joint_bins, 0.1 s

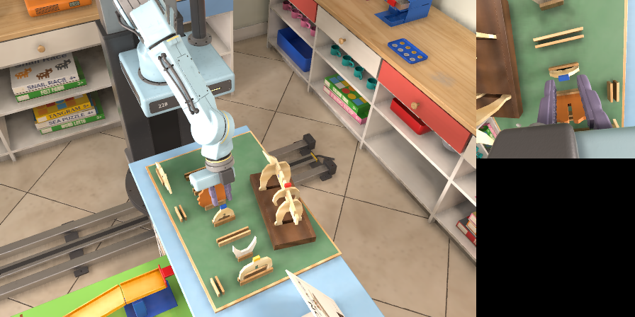R joints 23 47 28 97 -52 30 24, 668 -41 108, 34 1 -94, 1 -100 0, 26. Torso joints 519. Camera 1331 -326 1021, -61 29 -73, 43 90 0

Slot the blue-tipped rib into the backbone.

126 131 125 127 127 125 131 93 128
